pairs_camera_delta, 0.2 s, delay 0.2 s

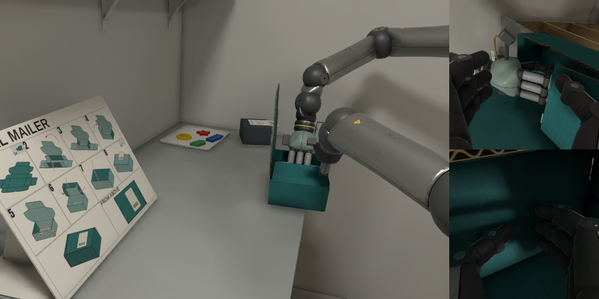R 211 92 1137, -16 99 -6, -19 -9 -98, 23, tips 0 -20 143, 23 21 147, 0 21 146, -23 21 147. L 264 4 1023, 14 14 98, -14 98 -12, 74, tips 0 46 145, 23 -47 147, 0 -46 146, -23 -46 146. Base. Camera 1325, 7 -94 -33

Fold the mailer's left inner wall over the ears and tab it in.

R: position x=+1 y=+14 z=+2 rotation rx=-0.6 ry=+0.0 rz=-0.2 grip=+19 thumb thumb_x=+0 thumb_y=-19 thumb_z=+5 index index_x=+0 index_y=+0 index_z=+0 middle middle_x=+0 middle_y=+0 middle_z=+0 ring ring_x=+0 ring_y=+0 ring_z=+0 | L: position x=-17 y=+12 z=-84 rotation rx=+4.5 ry=+0.0 rz=+0.5 grip=+4 thumb thumb_x=+0 thumb_y=+4 thumb_z=+0 index index_x=+0 index_y=+0 index_z=+0 middle middle_x=+0 middle_y=+0 middle_z=+0 ring ring_x=+0 ring_y=+0 ring_z=+0 | base forward=+0 left=+0 turn_left=+0.0
